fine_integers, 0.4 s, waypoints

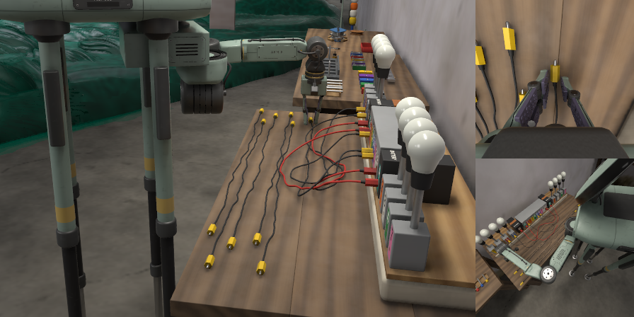R 672 301 20, 3 9 -100, 94 -35 0, 22. Base. Camera -55 -1389 588, 25 90 -37, 97 -26 2
67249,30114,2010,-25344,-17548,-1184,2223,0,0,0

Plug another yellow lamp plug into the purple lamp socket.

67247,30121,1938,-25338,-17546,-1196,24,15,-6,0
